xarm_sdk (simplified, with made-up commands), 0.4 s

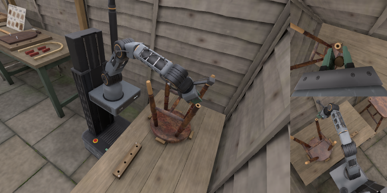R 644 -16 493, 46 52 -72, 58 -79 -20, 25. Base. Camera 735 -606 944, -41 64 -65, 81 58 6
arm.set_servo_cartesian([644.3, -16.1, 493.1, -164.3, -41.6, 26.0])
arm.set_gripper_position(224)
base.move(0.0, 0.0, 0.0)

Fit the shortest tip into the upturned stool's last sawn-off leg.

arm.set_servo_cartesian([646.4, -13.1, 497.3, -164.3, -41.9, 26.0])
arm.set_gripper_position(0)
base.move(0.1, 0.0, 0.0)
